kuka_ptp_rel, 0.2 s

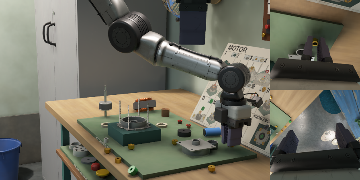R joints 52 61 -60 122 73 -95 55, 420 -300 361, 0 0 -100, 0 -100 0, 94. L joints 31 1 -30 48 16 -76 52, 547 121 41, 0 0 -100, 51 -86 0, 15. Torso joints 591. Base. Camera 400 -1014 418, -10 97 -21, 99 10 0

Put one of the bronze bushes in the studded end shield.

R: PTP_REL {A1 -0.02, A2 0.03, A3 0.00, A4 0.07, A5 0.02, A6 -0.01, A7 0.04}
L: PTP_REL {A1 -3.98, A2 3.52, A3 -1.51, A4 11.79, A5 1.34, A6 -6.06, A7 2.78}
L: GRIP(12.5)
